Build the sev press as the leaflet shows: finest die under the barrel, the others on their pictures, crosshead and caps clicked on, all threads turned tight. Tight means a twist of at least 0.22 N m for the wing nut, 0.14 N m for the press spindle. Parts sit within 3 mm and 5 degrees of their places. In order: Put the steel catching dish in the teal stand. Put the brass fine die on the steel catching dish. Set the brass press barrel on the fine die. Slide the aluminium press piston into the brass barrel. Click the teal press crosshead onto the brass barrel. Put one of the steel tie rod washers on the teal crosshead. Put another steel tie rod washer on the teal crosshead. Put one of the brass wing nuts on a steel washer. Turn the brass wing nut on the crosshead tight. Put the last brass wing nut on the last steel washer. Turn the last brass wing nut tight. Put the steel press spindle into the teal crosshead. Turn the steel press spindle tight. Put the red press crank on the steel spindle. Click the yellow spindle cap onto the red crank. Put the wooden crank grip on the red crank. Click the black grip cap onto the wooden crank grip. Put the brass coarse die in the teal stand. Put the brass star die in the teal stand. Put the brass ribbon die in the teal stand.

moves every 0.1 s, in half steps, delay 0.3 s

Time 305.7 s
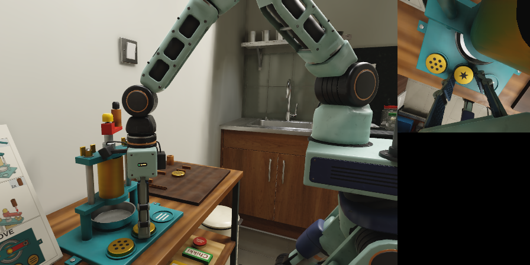C509 R469574380499600500477500597050e528439383

hold
hold
hold
hold
hold
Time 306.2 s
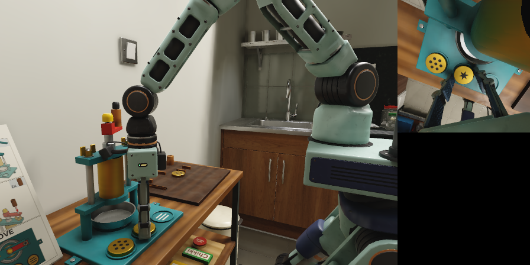C509 R469574380499600500477500597060e528439383

R501482504
R504464511500500500506
R518458535500498500500
R531464561500494500500
R540478584500490500500
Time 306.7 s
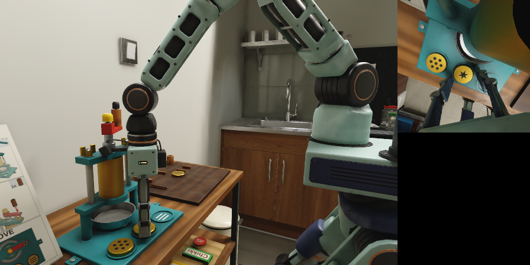C509 R470571381499600500477500597060e530436384

R540490596500486500500
R532498606502484500500
R525498609502482498500e504492556
R516498607500484498500e502498557
